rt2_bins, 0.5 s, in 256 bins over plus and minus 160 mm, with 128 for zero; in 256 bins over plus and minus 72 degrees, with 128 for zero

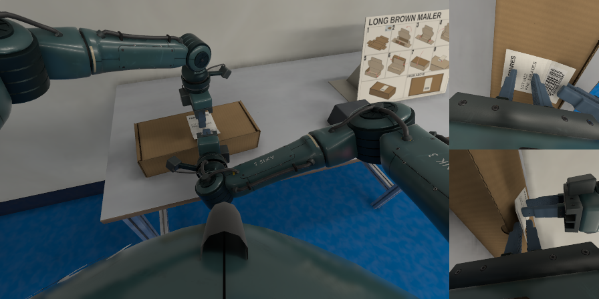R 500 48 92, 96 14 -25, 25 6 97, 10. L 569 72 90, 9 2 -100, -94 -33 -9, 28. Base. Head 0 50. Camera 105 0 501, 64 0 -77, 0 -100 0

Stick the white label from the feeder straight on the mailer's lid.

0 107 120 132 128 128 128 232 115 123 145 128 128 128 190 128 128 128 128 128
